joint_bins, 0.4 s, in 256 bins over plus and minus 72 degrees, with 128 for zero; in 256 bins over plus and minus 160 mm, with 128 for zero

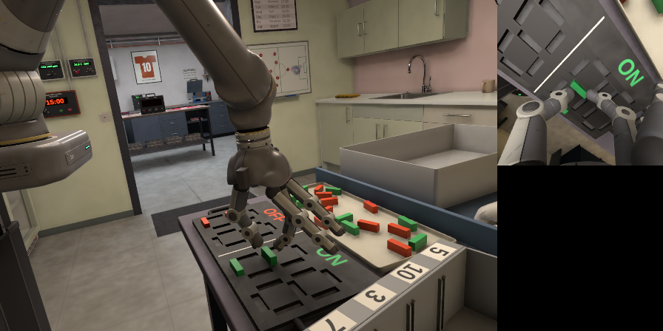R joints 32 39 6 110 -14 35 6, 521 -234 59, 3 1 -100, 79 -62 2, 21, tips 0 -23 176, 30 125 157, 0 21 179, -30 125 157. Torso joints 841. Camera 398 -765 337, 19 95 -24, 97 -22 -11

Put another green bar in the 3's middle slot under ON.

115 128 113 128 145 127 183 35 128 128 128 128 128 128 128 128 128 128 128 128 128
